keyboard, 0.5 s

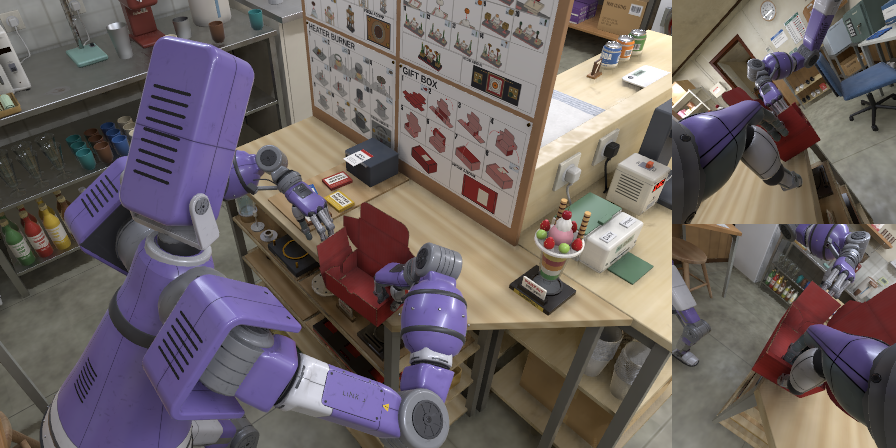R 67 913 762, 0 100 0, -69 0 73, 0, tips 12 42 123, 21 57 124, 5 57 124, -10 43 56. L -95 866 944, 26 93 -27, -63 38 68, 63, tips 15 -6 125, 24 -84 125, 6 -84 125, -10 -40 66. Base. Camera 1800, -4 66 75, 100 6 0

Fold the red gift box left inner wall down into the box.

R> d1 x1 middle 1 3 3 L> d26 r9 s15 i3 e6 j3 x27 thumb 1 -11 -1 index -1 6 0 middle 0 6 -1 ring 0 0 -1
